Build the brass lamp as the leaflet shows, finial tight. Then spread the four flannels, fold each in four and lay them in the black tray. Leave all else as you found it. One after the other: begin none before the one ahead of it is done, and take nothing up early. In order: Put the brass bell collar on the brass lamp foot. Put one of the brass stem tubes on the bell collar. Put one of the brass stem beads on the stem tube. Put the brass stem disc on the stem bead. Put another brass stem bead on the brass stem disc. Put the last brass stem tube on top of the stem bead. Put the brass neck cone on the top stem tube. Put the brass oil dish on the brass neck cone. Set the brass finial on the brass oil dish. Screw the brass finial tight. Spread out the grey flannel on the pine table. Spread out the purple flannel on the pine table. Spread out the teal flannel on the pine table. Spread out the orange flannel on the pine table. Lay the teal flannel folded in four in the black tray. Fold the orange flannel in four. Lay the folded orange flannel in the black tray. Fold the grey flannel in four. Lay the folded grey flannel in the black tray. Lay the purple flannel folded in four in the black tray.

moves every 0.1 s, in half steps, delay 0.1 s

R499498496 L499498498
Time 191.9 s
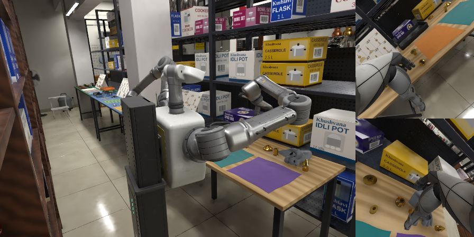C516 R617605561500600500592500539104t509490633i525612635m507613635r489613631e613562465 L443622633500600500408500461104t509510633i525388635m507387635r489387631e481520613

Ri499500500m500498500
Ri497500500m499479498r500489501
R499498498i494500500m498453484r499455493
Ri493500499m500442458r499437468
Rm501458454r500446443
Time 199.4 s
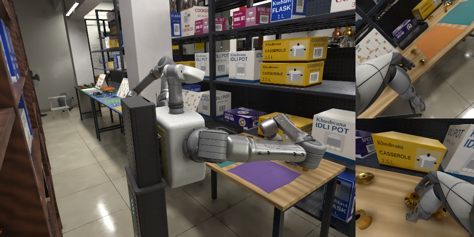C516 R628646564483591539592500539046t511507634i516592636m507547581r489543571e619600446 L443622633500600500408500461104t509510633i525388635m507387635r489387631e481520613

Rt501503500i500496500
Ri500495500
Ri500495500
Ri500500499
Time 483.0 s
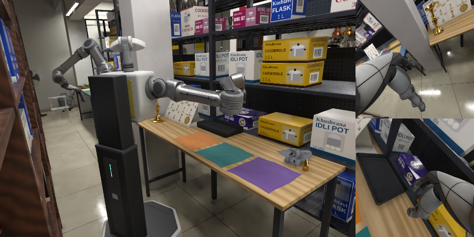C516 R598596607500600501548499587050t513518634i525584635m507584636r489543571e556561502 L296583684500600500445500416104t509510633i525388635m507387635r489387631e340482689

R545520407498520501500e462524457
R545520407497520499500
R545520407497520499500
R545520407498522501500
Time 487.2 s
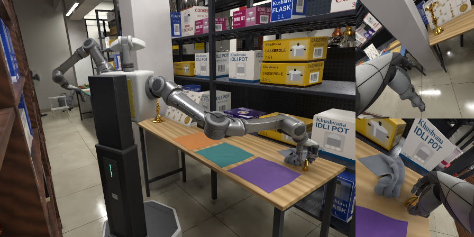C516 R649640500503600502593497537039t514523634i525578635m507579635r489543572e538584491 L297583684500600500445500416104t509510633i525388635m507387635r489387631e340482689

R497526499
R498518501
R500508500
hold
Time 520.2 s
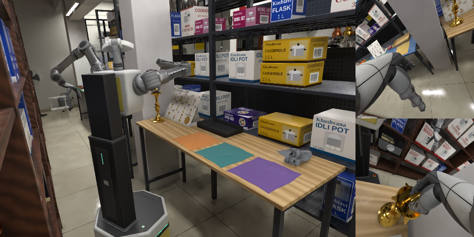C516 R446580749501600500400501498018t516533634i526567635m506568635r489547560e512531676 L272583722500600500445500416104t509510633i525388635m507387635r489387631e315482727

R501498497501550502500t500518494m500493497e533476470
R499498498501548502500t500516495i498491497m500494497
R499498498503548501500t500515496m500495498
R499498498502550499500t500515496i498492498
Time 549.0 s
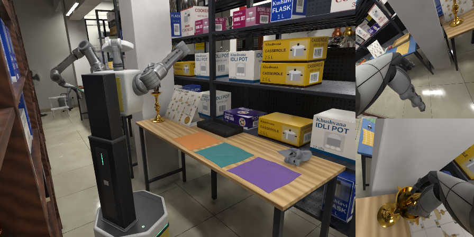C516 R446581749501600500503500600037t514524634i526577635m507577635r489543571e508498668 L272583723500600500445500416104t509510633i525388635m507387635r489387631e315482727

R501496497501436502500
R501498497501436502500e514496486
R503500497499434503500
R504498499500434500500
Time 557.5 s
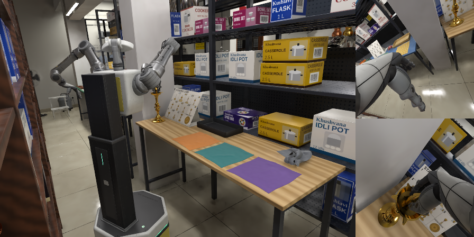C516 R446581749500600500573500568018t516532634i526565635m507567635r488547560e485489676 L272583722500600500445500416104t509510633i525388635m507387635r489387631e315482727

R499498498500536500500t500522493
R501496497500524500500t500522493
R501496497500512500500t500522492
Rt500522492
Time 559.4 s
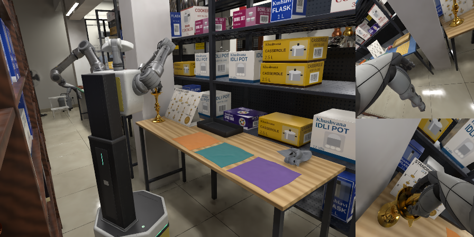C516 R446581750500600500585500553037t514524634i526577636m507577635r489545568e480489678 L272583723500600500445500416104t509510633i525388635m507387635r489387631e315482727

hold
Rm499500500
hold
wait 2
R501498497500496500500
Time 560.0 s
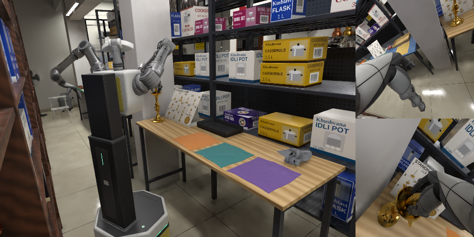C516 R446581750500600500585500553037t514524634i525577636m506577635r490543571e480489678 L272583723500600500445500416104t509510633i525388635m507387635r489387631e315482727

R501498497500482500500
R500498496500466500500
R502498495500450500500e538498483
R502498495503440501500
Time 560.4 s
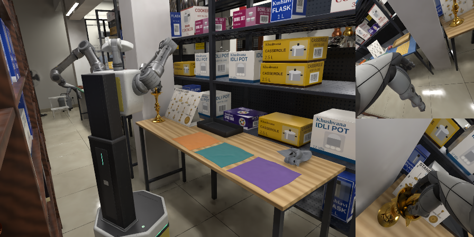C516 R446581750500600499570500572037t514524634i525577636m506577635r490543571e486489675 L272583723500600500445500416104t509510633i525388635m507387635r489387631e315482727

R500498496503436501500
R501498497501434502500
R501498497498434501500e556514478
R501498497501434502500
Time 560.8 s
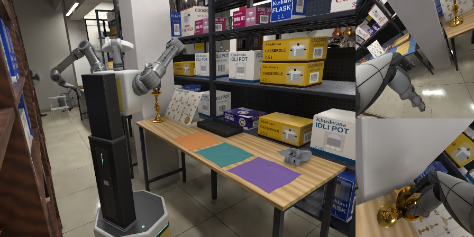C516 R446581749501600500528500596037t514524634i525577636m506577635r490543571e499491670 L272583723500600500445500416104t509510633i525388635m507387635r489387631e315482727

R499498496501434502500e547514477
R500498496501436502500
R501496497501436502500
R503498497501436502500e508492488
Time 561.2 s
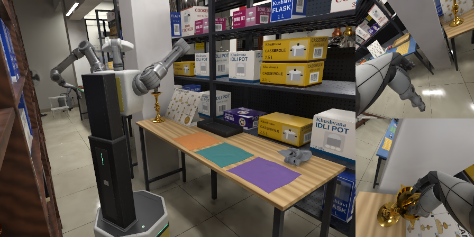C516 R446581749501600500479500598037t514524634i525577636m506577635r490543571e508493665 L272583723500600500445500416104t509510633i525388635m507387635r489387631e315482727

R503498497499438503500
R502496499501442502500e478478500
R500496500502446499500e516528507
R499498498502446499500
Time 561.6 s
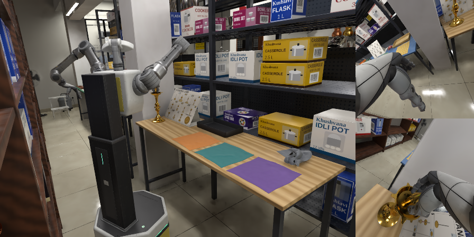C516 R446581750501600500439500579037t514524634i525577636m506577635r490543571e507492664 L271583723500600500445500416104t509510633i525388635m507387635r489387631e315482727

R502498495500442500500
R504498494498438501500
R502498495498434501500
R499498496500434500500e497584536
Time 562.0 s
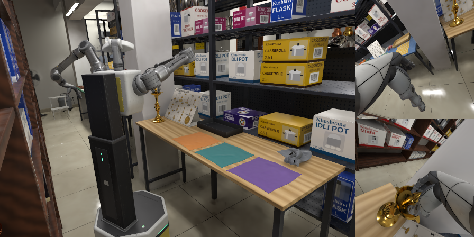C516 R446581749500600500410500544037t514524634i525577636m506577635r490543571e517513668 L272583723500600500445500416104t509510633i525388635m507387635r489387631e315482727

R499498496500434500500
R499500496499434498500
R501500497499434498500e451542545
R503500497499434498500
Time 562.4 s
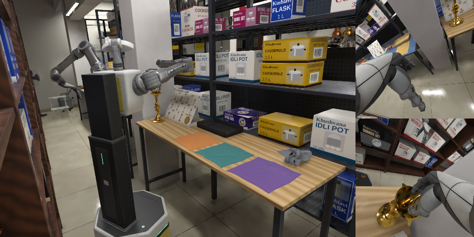C516 R446581749499600501400499495037t514524634i525577636m506577635r490543571e511525676 L272583723500600500445500416104t509510633i525388635m507387635r489387631e315482727

R503500497499434498500
R501500497499434498500e424514547
R501500497499444496500
R499498496500458496500
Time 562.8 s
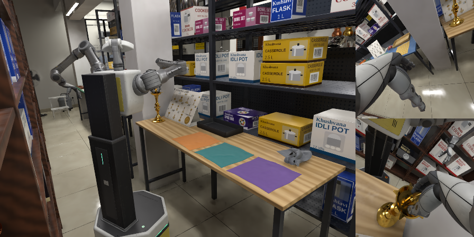C516 R446581750498600500413499451037t514524634i525577636m506577635r490543571e499529685 L272583723500600500445500416104t509510633i525388635m507387635r489387631e315482727

R500498496501474497500
R502498495499488498500
hold
hold
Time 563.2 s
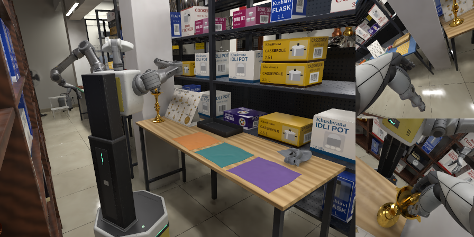C516 R446581749499600500420499440037t514524634i525577636m506577635r490543571e495530687 L272583723500600500445500416104t509510633i525388635m507387635r489387631e315482727

Rt500501500i500499500
Rt501504500i500495500m500496500
Rt501505500i500494500m500495500
Rt501505500i500494500m500495500
Rt501504500i500494500m500495500
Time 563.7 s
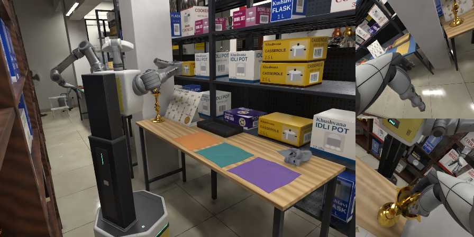C516 R446581749500600500420500440029t515528634i525572636m506573635r490543571e494530687 L272583723500600500445500416104t509510633i525388635m507387635r489387631e315482727

Rt501504500i500494500m500495500
Rt501504500i500494500m500495500
Rt501504500i500499499m500499499
Rt500506498i499495498m500497498
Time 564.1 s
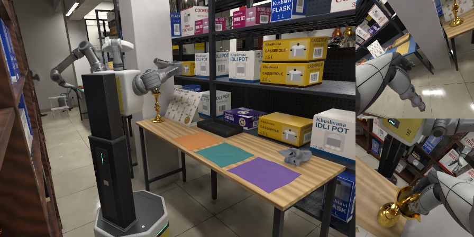C516 R446581749500600500420500440021t515531635i526568636m506569636r490543571e494529687 L272583722500600500445500416104t509510633i525388635m507387635r489387631e315482727

Rt501516495i498490497m500492497r500501498
Rt502525491i498485495m500487495r500500497
Rt502526490i498484494m500486494r500500497
Rt502526490i497484494r500500497
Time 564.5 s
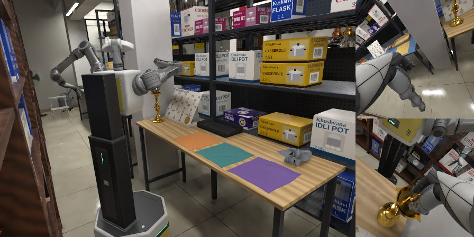C516 R446581749500600500420500440017t516534634i526567635m507568635r490544568e494530687 L272583723500600500445500416104t509510633i525388635m507387635r489387631e315482727

Rt502526490r500500497
Rt502526490m499487495r500500497
Rt502526490r500500497
Rt502526490r500501497
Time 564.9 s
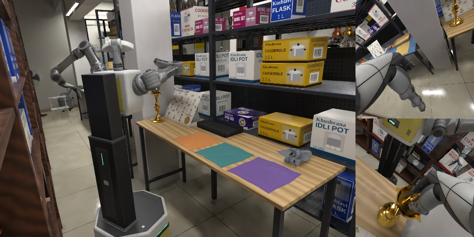C516 R446581749500600500420500440017t516534634i526567635m506568635r490544564e494530687 L272583723500600500445500416104t509510633i525388635m507387635r489387631e315482727

Rt502526490r500501497
R501498497t502526490
R501498497502506499500t502526490r499501498
R501498497502516499500t502526490
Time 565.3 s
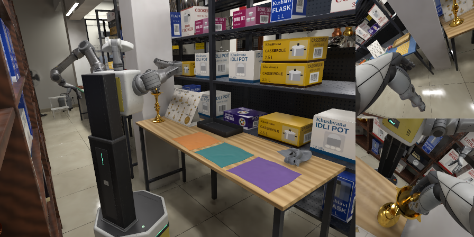C516 R446581749500600500419500442017t516534634i526567635m506568635r489545561e495530686 L272583723500600500445500416104t509510633i525388635m507387635r489387631e315482727

R501498497500528500500t502526490r499502499
R501498497500538500500t502526490
R501498497500544500500t502526490e540490476
R501498497500546500500t502526490
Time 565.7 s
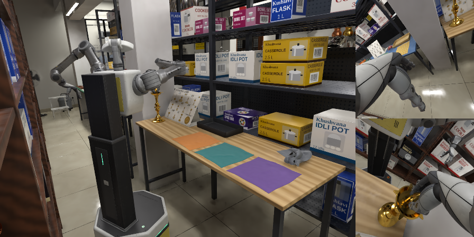C516 R446581749500600500406500465017t516534634i526567635m506568635r489547560e503528682 L272583723500600500445500416104t509510633i525388635m507387635r489387631e315482727

R501498497500546500500t502526490
R501498497503546501500t502526490
R501498497503548501500t502526490e536476471
R499498498501548502500t502526490
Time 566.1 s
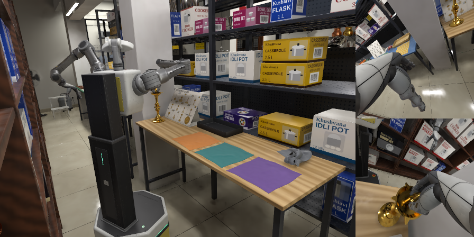C516 R446581749500600500400500499017t516534634i526567635m506568635r488547560e512524676 L272583722500600500445500416104t509510633i525388635m507387635r489387631e315482727

R499498498500546500500t502526490
R499498498500544500500t502526490
R499498498503546501500t502526490e513458478
R499498498503546501500t502527490i498485495
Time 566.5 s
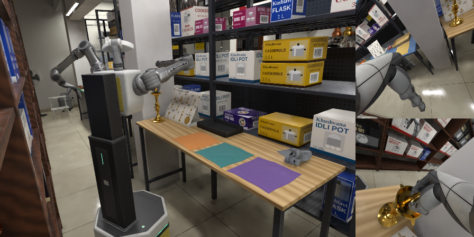C516 R446581749500600500406500534017t516533634i526566635m506567635r488547560e516517670 L272583723500600500445500416104t509510633i525388635m507387635r489387631e315482727

R499498498500546500500t502527490
R499498498500546500500t502527490
R499498498502546499500t502527489m500489495e473424487
R499498498502546499500t502527489
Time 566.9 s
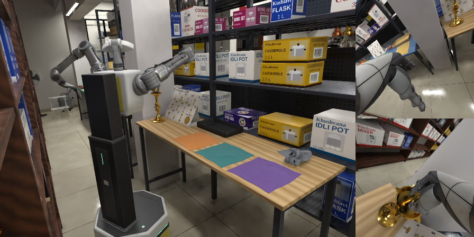C516 R446581749500600500423500564017t516533634i527566635m506566635r488547560e514502666 L272583723500600500445500416104t509510633i525388635m507387635r489387631e315482727

R499498498500540500500t502527489
R499498498500530500500t502528490e456444498
R499498498500518500500t502528489
Rt502528489
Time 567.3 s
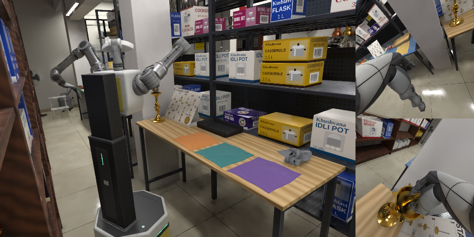C516 R446581749500600500440500580017t516533634i527565635m507566635r488547560e506490664 L272583723500600500445500416104t509510633i525388635m507387635r489387631e315482727

Rt502528489
Rt502528489
Rt502528489
R499498498500506500500t502528489
R499498498500516500500t502528489
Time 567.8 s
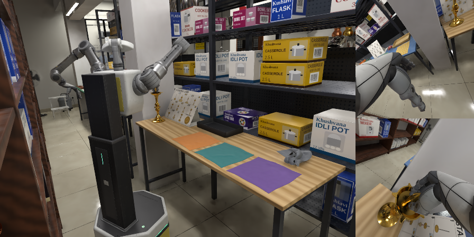C516 R446581749500600500441500580017t516533634i527565635m507566635r488547560e505489664 L272583723500600500445500416104t509510633i525388635m507387635r489387631e315482727

R499498498500526500500t502528489
R499498498500536500500t502528489
R499498498500542500500t502528489
R499498498502544499500t502528489
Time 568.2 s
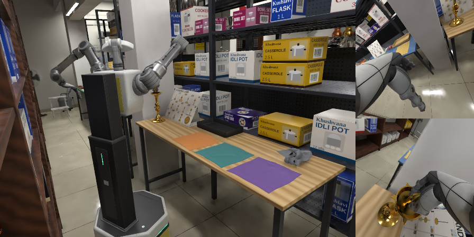C516 R446581749500600500459500591017t516533634i527565635m507566635r488547560e505489664 L272583723500600500445500416104t509510633i525388635m507387635r489387631e315482727

R499498498502546499500t502528489
R499498498500546500500t502528490e488506513
R499498498500544500500t502528490
R499498498500544500500t502528490
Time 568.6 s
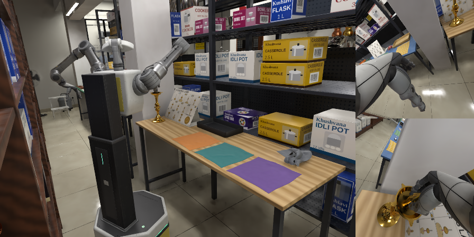C516 R446581749500600500492500600017t516533634i527565635m507566635r488547560e504490666 L272583723500600500445500416104t509510633i525388635m507387635r489387631e315482727

R499498498500544500500t502528489e466492518
R499498498500544500500t503528489
R499498498500544500500t503528489
R499496498500544500500t503528490
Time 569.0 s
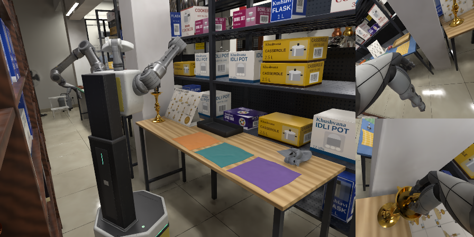C516 R446581749500600500525500597017t516533634i527565635m507566635r488547560e497489669 L272583723500600500445500416104t509510633i525388635m507387635r489387631e315482727

R499496498499544498500t503528490e452492521
R499498498499544498500t503528490
R499498498500544500500t503528489
R499498498500546500500t503528489e451498522
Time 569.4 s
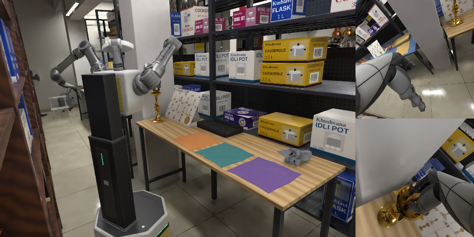C516 R446581749500600501554500584017t516533634i527565635m507566635r488547560e489487673 L272583723500600500445500416104t509510633i525388635m507387635r489387631e315482727

R500498500500546500500t503528489
R500496500499544498500t503528489
R499496498497538499500t503528489
R500498500498530501500t503528489
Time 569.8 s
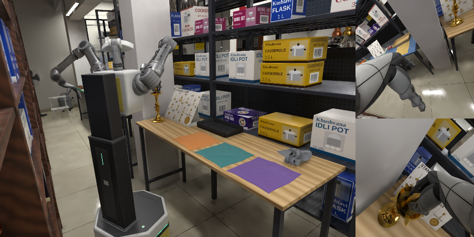C516 R446581749500600501579500562017t516533634i527565635m507567635r488547560e480487676 L272583722500600500445500416104t509510633i525388635m507387635r489387631e315482727

R499498498500518500500t503528489
R499496498500508500500t503528489m500490496
Rt503528489
Rt503528490
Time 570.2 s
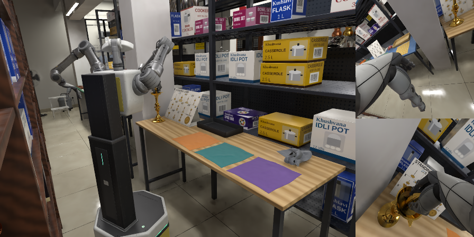C516 R446581749500600501585500553017t516533634i527565635m507567635r488547560e478487677 L272583722500600500445500416104t509510633i525388635m507387635r489387631e315482727

Rt503527490
Rt501513496i498494498m500495498
Rt500500499i500501500m500499500
Rt500499500m500501500
Ri500501500
Rt500501500i500501500m500501500
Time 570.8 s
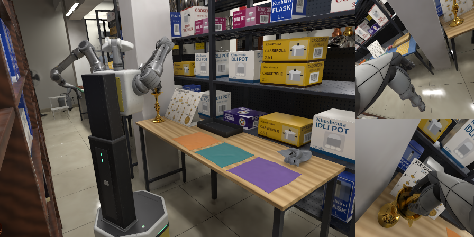C516 R446581750500600501585500553022t515530634i527566635m507569635r488547560e478487677 L272583723500600500445500416104t509510633i525388635m507387635r489387631e315482727

Rt500500499i500502500m500501500
Rt499496500i500506500m500505500r500499501
Rt499492500i500510500m500509499r500498505
Ri499508500m500509499r501497507
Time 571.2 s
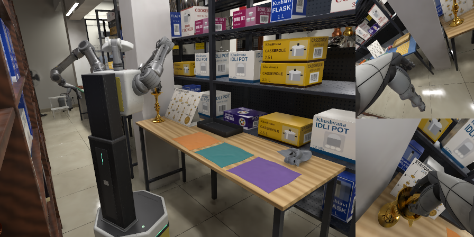C516 R446581750500600500585500553030t515527634i527572635m507574635r489546562e478487677 L272583723500600500445500416104t509510633i525388635m507387635r489387631e315482727

Rt500497500m500504500r501498507
Rr500499506
Rr500500504
Rm500499500
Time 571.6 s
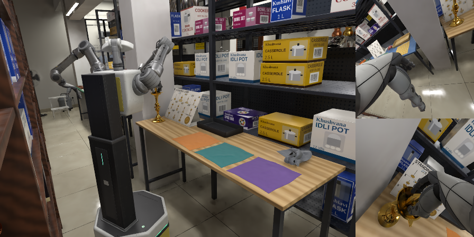C516 R446581750500600500585500552038t514524634i526577635m507578635r489543570e478487677 L272583723500600500445500416104t509510633i525388635m507387635r489387631e315482727

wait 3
R501500497
hold
R500500496500492500500
R500498496500478500500e510496494
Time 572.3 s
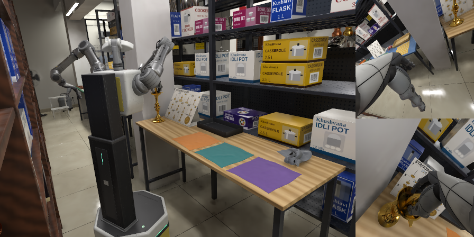C516 R446581750500600500585500553037t514524634i526577635m507577635r489544571e479487677 L272583723500600500445500416104t509510633i525388635m507387635r489387631e315482727

R502498495500462500500
R500498496500446500500
R501498497501438502500
R503498497501434502500e560508478
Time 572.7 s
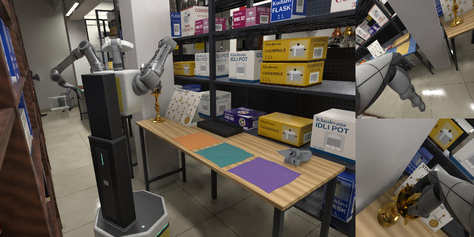C516 R445581749500600500563500578037t514524634i526577635m507577635r489544571e488487673 L272583723500600500445500416104t509510633i525388635m507387635r489387631e315482727

R500500496501434502500
R499498496501434502500
R501498497501434502500e554518479
R501498497501434502500
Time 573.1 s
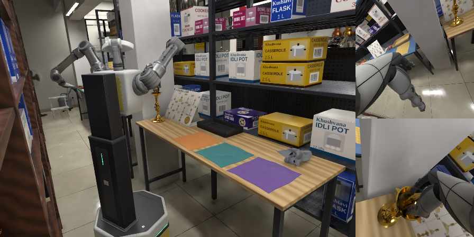C516 R446581750500600500518500598037t514524634i526577635m507577635r489544571e501489668 L272583723500600500445500416104t509510633i525388635m507387635r489387631e315482727

R500498496501436502500
R503498497501436502500e520500486
R503498497501438502500
R501496497501446502500
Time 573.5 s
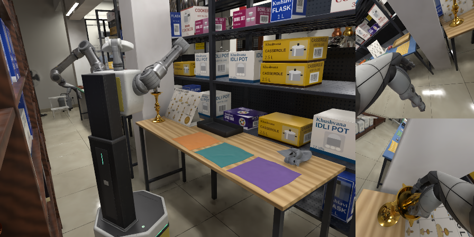C516 R446581749500600500470500595037t514524634i526577635m507577635r489544571e505489664 L272583723500600500445500416104t509510633i525388635m507387635r489387631e315482727

R499496498500452500500e471476503
R500496500502452499500e512522508
R501498497500450500500e562584510
R504500494500448500500
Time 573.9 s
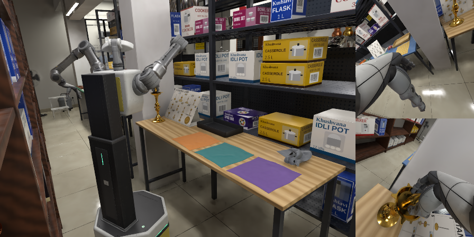C516 R445581750500600501436500577037t514524634i526577635m507577635r489544571e509494665 L271583723500600500445500416104t509510633i525388635m507387635r489387631e315482727

R506500493500440500500
R502498495500434500500
R499498496498434501500
R497498497500434500500e483572539
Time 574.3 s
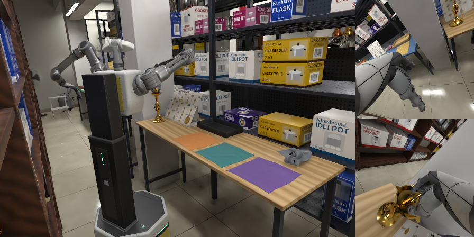C516 R446581749500600501409500541037t514524634i526577635m507577635r489544571e517516670 L272583723500600500445500416104t509510633i525388635m507387635r489387631e315482727

R499498496499434498500
R501498497499434498500
R501500497499434498500e445536545
R501502497499436498500
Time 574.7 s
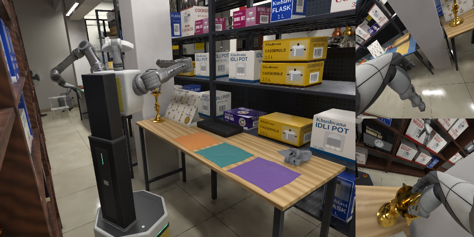C516 R446581749499600501400499493037t514524634i526577635m507577635r489544571e509526678 L272583723500600500445500416104t509510633i525388635m507387635r489387631e315482727

R501500497499434498500
R500500496499440498500
R500500496499452496500e435502532
R501498497500468496500
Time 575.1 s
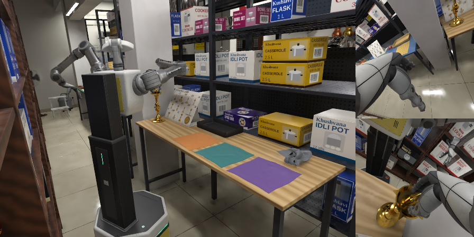C516 R446581749498600500414498449037t514524634i526577635m507577635r489544571e497530686 L272583723500600500445500416104t509510633i525388635m507387635r489387631e315482727

hold
hold
R502500495499500498500
hold
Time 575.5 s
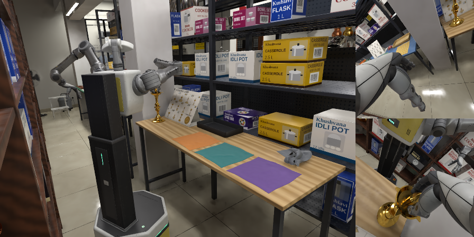C516 R446581749499600500420500441037t514524634i526577635m507577635r489544571e495529687 L272583723500600500445500416104t509510633i525388635m507387635r489387631e315482727

R501498497t500502500i500497500m500497500
Rt501504500i500495500m500495500
Ri500495500m500495500
Rt500503500i500495500m500495500
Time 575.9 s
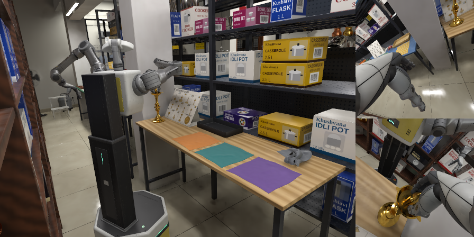C516 R446581750500600500420500441031t515526634i526573635m507574635r489544571e494529687 L272583723500600500445500416104t509510633i525388635m507387635r489387631e315482727

Rt500503500i500495500m500495500
Ri500495500m500495500
Rt500503501i500497500m500499500
Rt500503501i499500500m500501500
